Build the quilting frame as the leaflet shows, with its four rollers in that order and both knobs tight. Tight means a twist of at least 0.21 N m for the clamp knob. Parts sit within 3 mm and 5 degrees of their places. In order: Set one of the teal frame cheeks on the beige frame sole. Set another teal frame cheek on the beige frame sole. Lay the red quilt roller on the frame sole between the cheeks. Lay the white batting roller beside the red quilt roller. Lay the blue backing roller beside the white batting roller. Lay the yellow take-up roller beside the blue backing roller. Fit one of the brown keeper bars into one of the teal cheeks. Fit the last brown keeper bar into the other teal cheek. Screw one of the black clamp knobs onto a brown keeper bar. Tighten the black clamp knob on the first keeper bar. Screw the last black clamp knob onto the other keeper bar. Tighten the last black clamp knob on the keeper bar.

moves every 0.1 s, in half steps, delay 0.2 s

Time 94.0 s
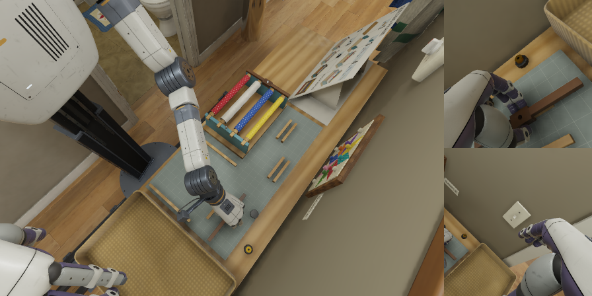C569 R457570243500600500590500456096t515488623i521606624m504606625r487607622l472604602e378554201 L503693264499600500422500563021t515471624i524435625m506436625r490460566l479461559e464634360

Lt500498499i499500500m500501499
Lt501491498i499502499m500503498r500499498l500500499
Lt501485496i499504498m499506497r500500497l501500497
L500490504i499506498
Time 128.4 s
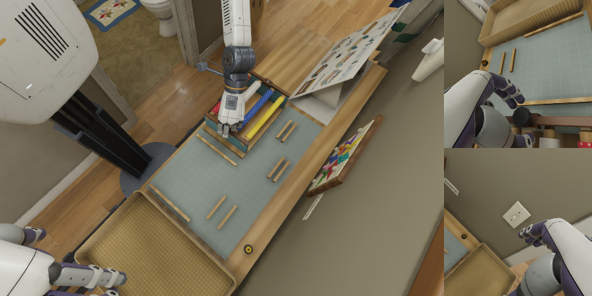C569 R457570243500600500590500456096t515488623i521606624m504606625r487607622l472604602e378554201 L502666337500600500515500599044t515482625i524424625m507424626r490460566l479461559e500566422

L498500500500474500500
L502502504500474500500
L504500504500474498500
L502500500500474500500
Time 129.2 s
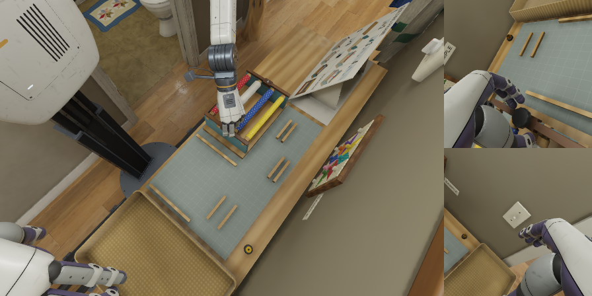C569 R457570244500600500590500456096t515488623i521606624m504606625r487607622l472604602e378554201 L501666337499600500476500597044t515482625i524424625m507424626r490460566l479461559e495575431

L500500502500410498500e486562494
L500500498500396498500
L500500496500386498500
L500500496500382500500e515572422
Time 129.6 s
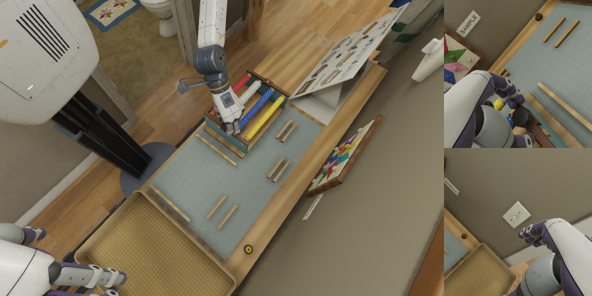C569 R457570244500600500590500456096t515488623i521606624m504606625r487607622l472604602e378554201 L501666337499600500431499573044t515482625i524424625m507424626r490460566l479461559e491588431

L500500496502380500500
L500500498502380500500
L498502500504384500500e501570400
L496502500504388500500e501552406
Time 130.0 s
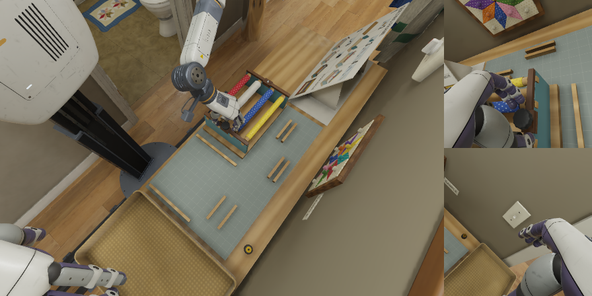C569 R457570243500600500590500456096t515488623i521606624m504606625r487607622l472604602e378554201 L502665337499600499400499509044t515482625i524424625m507424626r490460566l479461559e493598420

L496502496504396502500e527494406
L498500496502410502500e541454417
L502498498504428500500e537448437
L500500500504456502500e519470464
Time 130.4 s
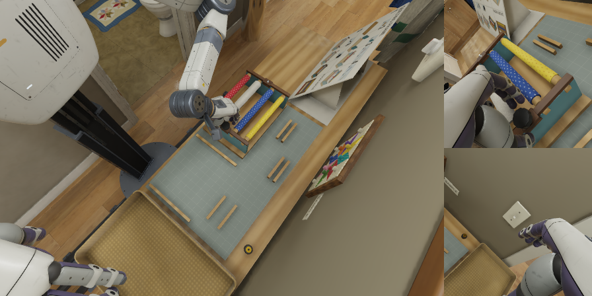C569 R457570244500600500590500456096t515488623i521606624m504606625r487607622l472604602e378554201 L501666337499600499423499436044t515482625i524424625m507424626r490460566l479461559e494607402

L500498500502482502500
hold
hold
hold
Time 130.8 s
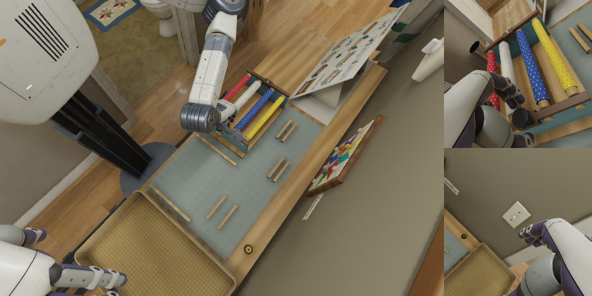C569 R457570243500600500590500456096t515488623i521606624m504606625r487607622l472604602e378554201 L501665337500600500450500414044t515482625i524424625m507424626r490460566l479461559e499601393

L498502498t500494500i500505500m500506500
L496502496
Lt500494500i500505500m500506500
Lt500495500i500505500m500506500
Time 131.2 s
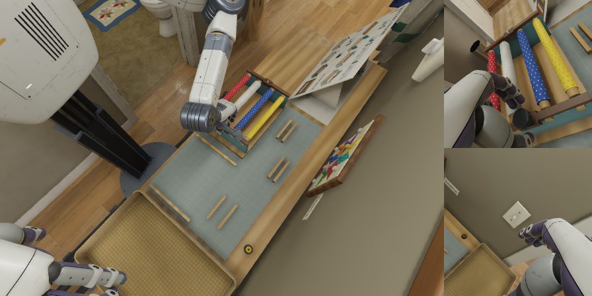C569 R457570243500600500590500456096t515488623i521606624m504606625r487607622l472604602e378554201 L501666336500600500449500414038t515480625i524427625m507427626r490460566l479461559e499601393

L500500500500502500500t500495500i500505500m500506500
L500500500t500495500i500505500m500506500
Lt500494499i500505500m500500499
L500500500500502500500t500495499i500501500m500503499
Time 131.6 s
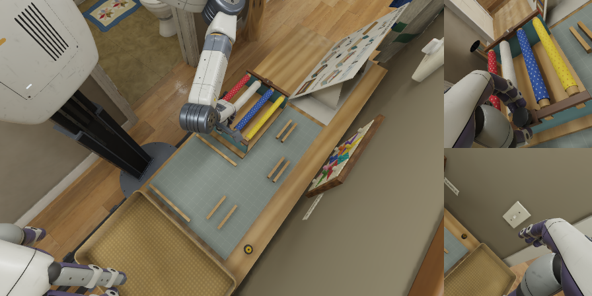C569 R457570243500600500590500456096t515488623i521606624m504606625r487607622l472604602e378554201 L501666336500600500449500414026t515474625i524433625m507434626r490460566l479461559e499601393

L500500500500510500500t501489497i499504499m499506498r500500498l500500498
L500500500500520500500t501488496i499505498m499508497r500500497
L500500500498542500500i499506498l501500497
L500500500498568500500t500488497i499507498m500508497r500500497e512464528
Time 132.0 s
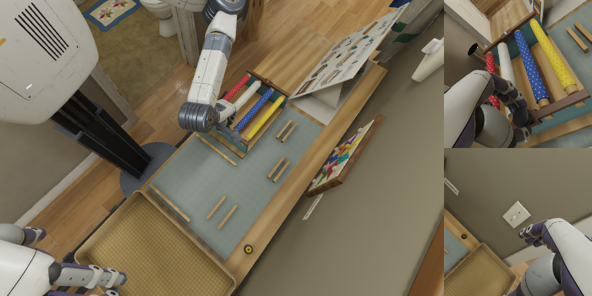C569 R457570243500600500590500456096t515488623i521606624m504606625r487607622l472604602e378554201 L501666336500600500445500417024t515472625i524433626m506434626r490460565l479461558e499600393

L502500502500594500500m500507498r500500497l501499498
L502500502500610500500t500487497l500500498e511442562
L502500502500620500500r500500497l500500498
L500500502498624500500t500485496m500507498l500500498e495434590
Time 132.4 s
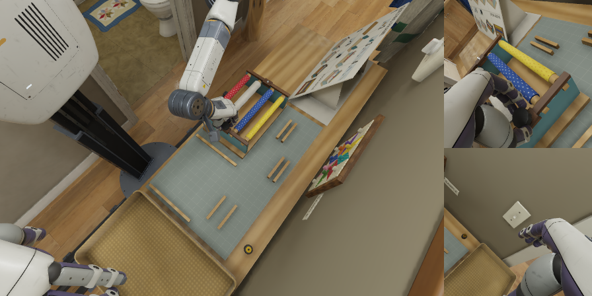C569 R457570243500600500590500456096t515488623i521606624m504606625r487607622l472604602e378554201 L501666336500600500407500464023t515473624i523434625m506435625r490460561l479460555e502591402

L500500500498622500500t500483495i499507498m500508497r500499497l500499498
L500500500498622500500t500482495i499508498m500509497l500499498e481434586
L500500500500622500500r500499498
L500500500498618500500r500499499l500499499e489428546
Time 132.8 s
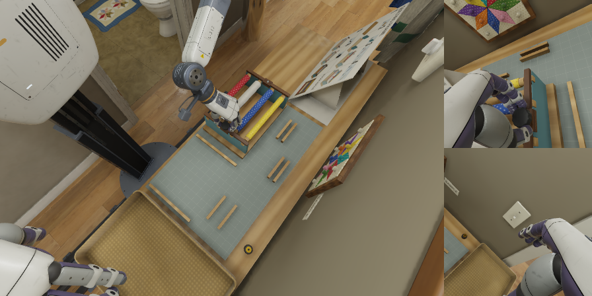C569 R457570244500600500590500456096t515488623i521606624m504606625r487607622l472604602e378554201 L501666336500600500408500538023t515472624i523434625m506435625r490460558l478460553e501582415

L500500500498598502500l500499499
L500500500498576502500
L500500500498562502500m500510496r500499499
L500502500500556502500e519444452
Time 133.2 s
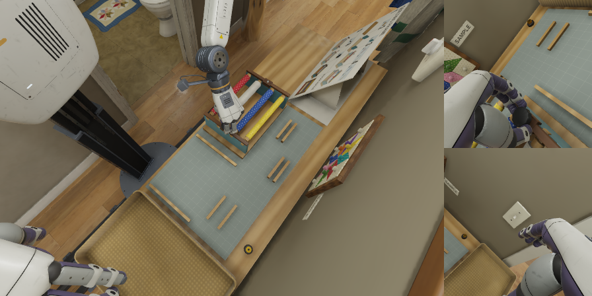C569 R457570243500600500590500456096t515488623i521606624m504606625r487607622l472604602e378554201 L501666337500600500465500594022t515471624i524434625m506435626r490459557l478458551e499565423

L500502502500542500500e513464462
L500500500500526500500e506482484
L500500502500516500500e502496494
L500500502500514500500e502498494
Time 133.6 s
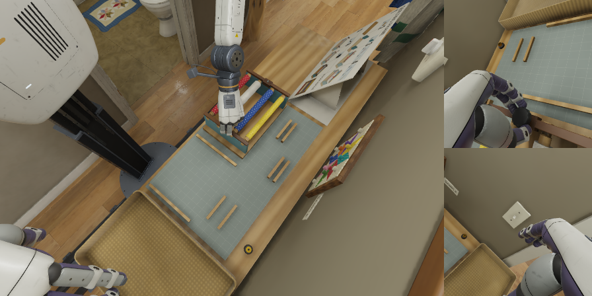C569 R457571243500600500590500456096t515488623i521606624m504606625r487607622l472604602e378554201 L501666337500600500494500600022t515471624i524434625m506435626r490458556l478458551e502557417

L500500500500516500500e500504500
L500502500500514500500e498506502
L500500500500516500500e500504500
L500500498500516500500e498512508
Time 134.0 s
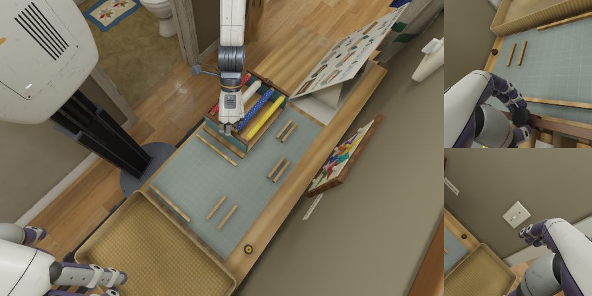C569 R457571243500600500590500456096t515488623i521606624m504606625r487607622l472604602e378554201 L501666337500600500503500600022t515471624i524434625m506435626r490458556l478458551e502557416

L498500496498516500500
L498500500498514500500
L500500502500514500500
L500500500500514500500
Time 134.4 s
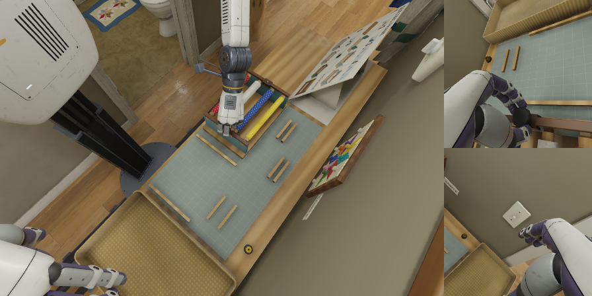C569 R457571243500600500590500456096t515488623i521606624m504606625r487607622l472604602e378554201 L501666336500600500513500599022t515471624i524434625m506435626r490458556l478458551e502560418

L500500498500514500500t499489497i499506498m500508497r500499500
L498500498498516500500
L500500500498514502500
L500500502500514502500t499488497
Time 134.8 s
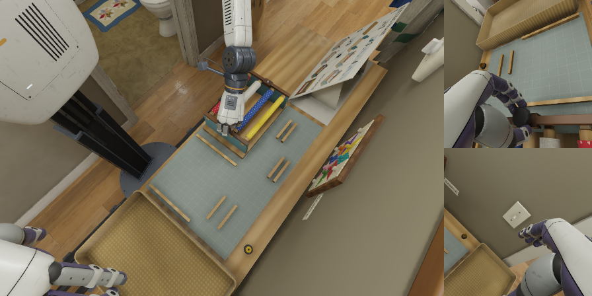C569 R457570243500600500590500456096t515488623i521606624m504606625r487607622l472604602e378554201 L501666337500600500523500597023t515472624i524434625m506435626r490457556l478458551e500565422

L500500500500516500500
L498500498500542500500
L498500500500576500500e510532472
L500502500500600500500
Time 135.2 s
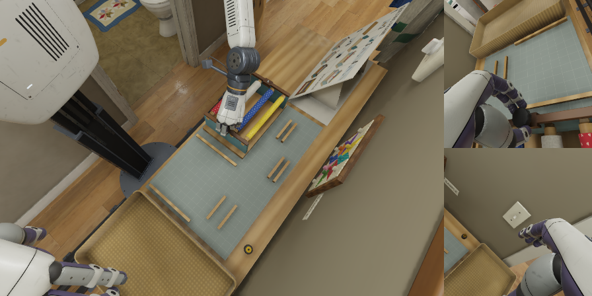C569 R457570244500600500590500456096t515488623i521606624m504606625r487607622l472604602e378554201 L501666337500600500535500594023t514472624i524435625m506435626r490457556l478458551e500569423

L500500498498614500500e527522420
L498500498500622502500t501487497
L498500498500624500500t501485496i499507498m500509496e524510396
L498500500500622500500t501483495m500510496e520502392
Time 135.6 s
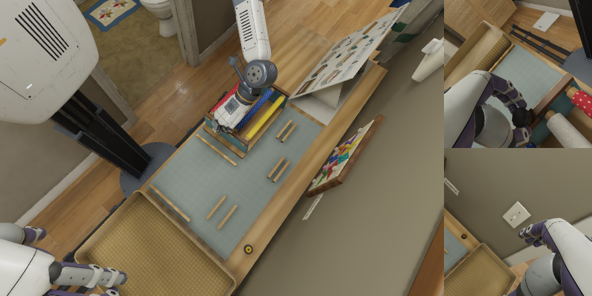C569 R457570244500600500590500456096t515488623i521606624m504606625r487607622l472604602e378554201 L501666337500600499592500539023t514472624i523435625m506435626r490457556l478458551e504576408

L500500502500624500500t501482495i499508498
L500500502502624498500e507492406
L500500500502624498500
L500500500502624498500e501478422
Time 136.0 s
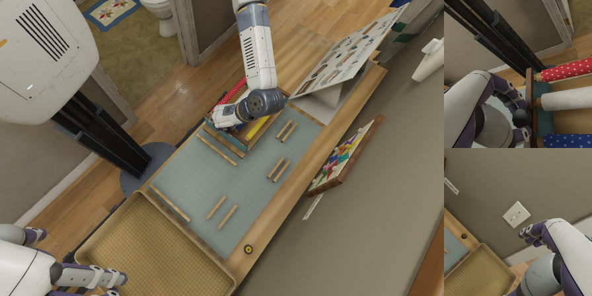C569 R457571243500600500590500456096t515488623i521606624m504606625r487607622l472604602e378554201 L501666336499600499594500466022t514472624i524435625m507435626r490457556l478458551e507576393

L500500502502624498500
L500500502500614498500e499470454
L500500502500590498500
L500500502500564498500
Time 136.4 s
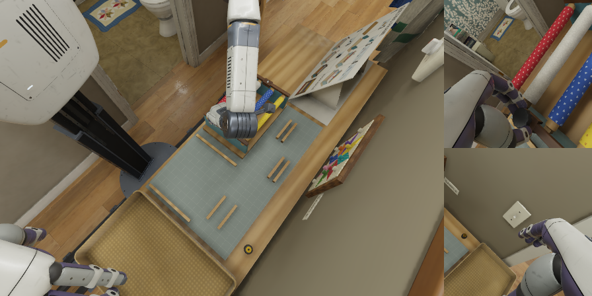C569 R457571243500600500590500456096t515488623i521606624m504606625r487607622l472604602e378554201 L501666336499600500535500406022t515473624i524435625m507435626r490457556l478458551e507573379

L500500502500532500500
L500500500500510500500
hold
L500500500t501484496i499506499m499508497
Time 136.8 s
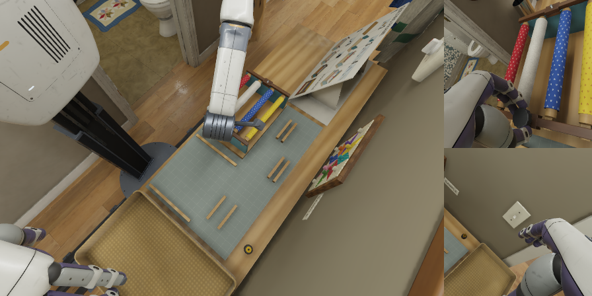C569 R457570243500600500590500456096t515488623i521606624m504606625r487607622l472604602e378554201 L501666337499600500499500400022t515473624i524435625m507436625r490457556l478458551e507570375

Lt500489498i499504499m500505498
Lt500496499i500502499m500502499
L500500502500496500500t500501500i500499500m500499500
L500500500500482500500t500503500i500497500m500497500
L500500500500464500500t500504500i500495500m500495500
L500500500500432500500t500509499i500489500m500489499r500500503l500500502
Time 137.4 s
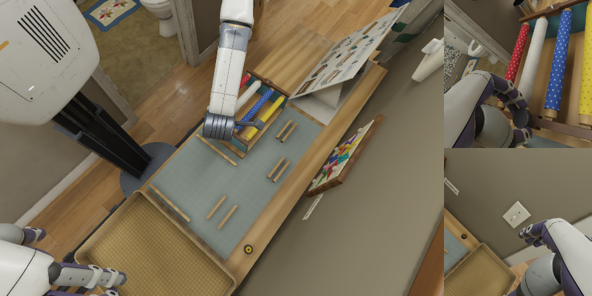C569 R457570243500600500590500456096t515488623i521606624m504606625r487607622l472604602e378554201 L501666337500600500503500400027t515475625i524434625m506434626r490457556l478458551e507570375

L500500502500402500500t500507500i500492501m500492500r500501504l500501503e502522530
L502502502500386500500i500496500r500504505l501503504
L502502500500382500500t500501500r500502505l501502505e501518560
L500500500500384500500r499500504l500500503
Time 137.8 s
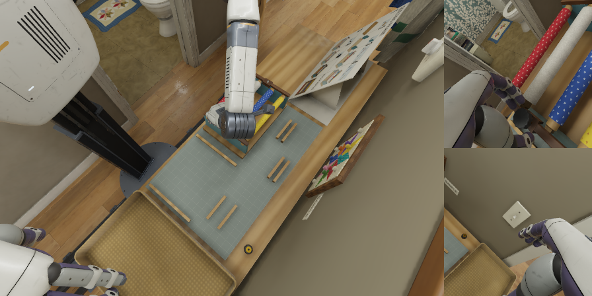C569 R457571243500600500590500456096t515488623i521606624m504606625r487607622l472604602e378555201 L501666337500600500560500420044t514483625i524424626m506424625r490459560l478460554e507574381

L500500500500384500500r500499503l500500503e497508578
L500500502498382500500i500499500r500500502
L500500502498382500500r500500502e487500598
L500500502498382500500r500501501l501500501
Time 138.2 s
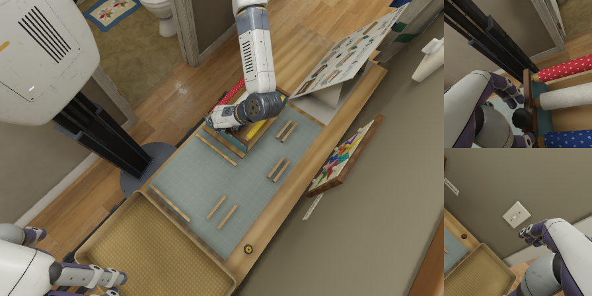C569 R457571243500600500590500456096t515488623i521606624m504606625r487607622l472604602e379555201 L501666336500600501599500489043t515482624i524425625m506424626r490459565l478461558e507577396

L500500500498382500500e475488602
L498500500498382500500
L498498500498384500500e471474586
L498498500498404500500
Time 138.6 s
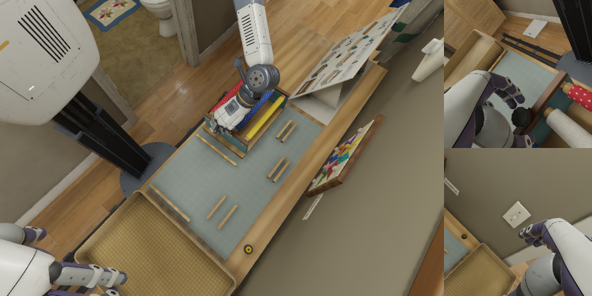C569 R457571244500600500590500456096t515488623i521606624m504606625r487607622l472604602e378554201 L501666337500600501582500558044t515482624i524424625m506424626r490460566l479461559e504576411

L498498500498428500500
L498500498500444498500
Re500500500 L500500498500448498500e510444482
L500500498500454498500e515432464
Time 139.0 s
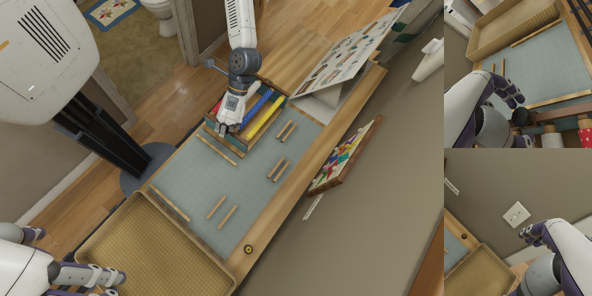C569 R457570244500600500590500456096t515488623i521606624m504606625r487607622l472604602e378555201 L501666337499600500532500595044t515482624i524424625m506424626r490460566l479461559e499571423

L502498500500466500500
L494498498498478502500e504482488
L492500496498482502500
L498502502500480502500
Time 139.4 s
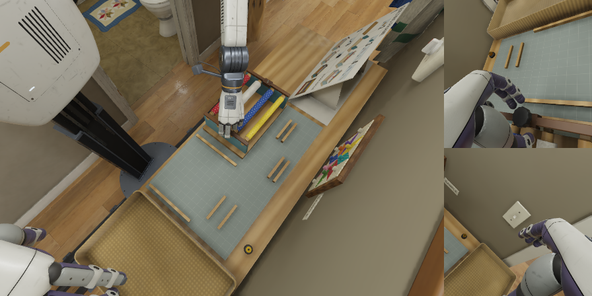C569 R457570243500600500590500456096t515488623i521606624m504606625r487607622l472604602e379555201 L501666337500600500505500600044t515482624i524424625m506424626r490460566l479461559e502560418

L504500506500478500500
L506498504500480498500
L502500500500480498500
L502500498500480500500
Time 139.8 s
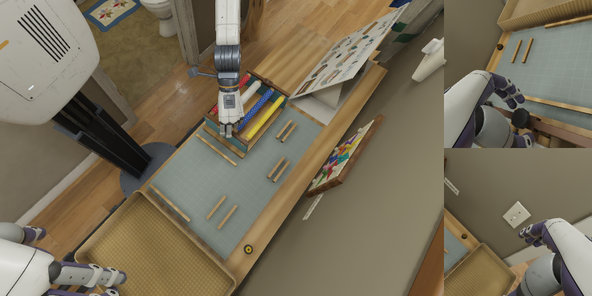C569 R457570244500600500590500456096t515488623i521606624m504606625r487607622l472604602e378554201 L501666337499600500489500599044t515482624i524424625m506424626r490460566l479461559e497569427

L500500500500480500500
L500500500500480500500
L498500502500480500500
L500502500500472500500
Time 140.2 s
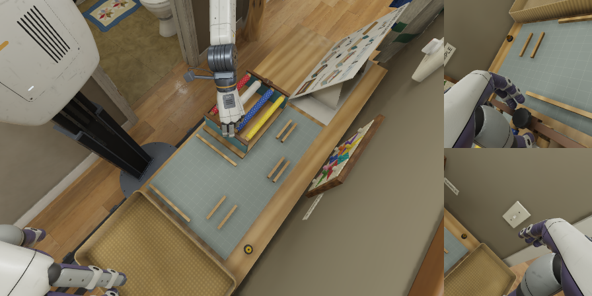C569 R457570243500600500590500456096t515488623i521606624m504606625r487607622l472604602e378554201 L501666337500600500477500597044t515482624i524424625m506424626r490460566l479461559e495574430

L500502500502444500500
L500500500502418500500
L500498500500400498500e494566480
L500498498498388498500
